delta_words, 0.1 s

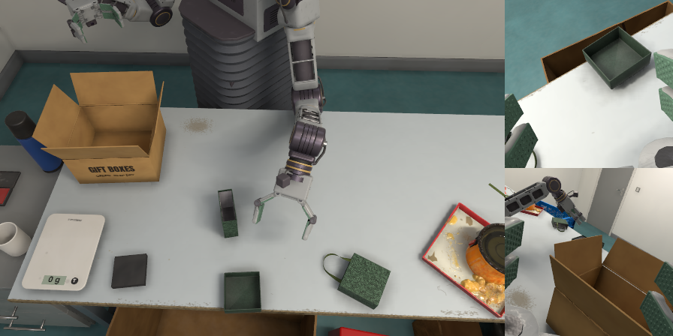R -453 648 963, 63 7 -77, -77 0 -63, 112. L 61 819 386, -28 61 -74, -94 -1 34, 112. Camera 968, -1 82 57, 100 1 0

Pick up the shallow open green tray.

R right 1 up 1 tipaway 0 L left 21 down 11 near 19 tipaway 4 ccw 5 tipright 1
